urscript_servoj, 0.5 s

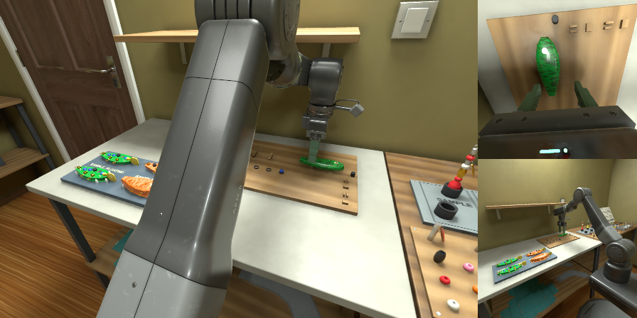R joints 2 51 52 0 77 88, 700 -91 66, -1 1 -100, -100 1 1, 64. Torso joints 338. Base. Camera 67 -121 421, 78 34 -53, 38 -93 -3
servoj([0.0432, 0.8979, 0.9118, 0.0071, 1.3388, 1.5353])
rq_move(107)
set_torso([0.338])
set_base([0.000, 0.000, 0.0000])

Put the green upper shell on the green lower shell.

servoj([0.0889, 0.9564, 0.8415, 0.0041, 1.3478, 1.4928])
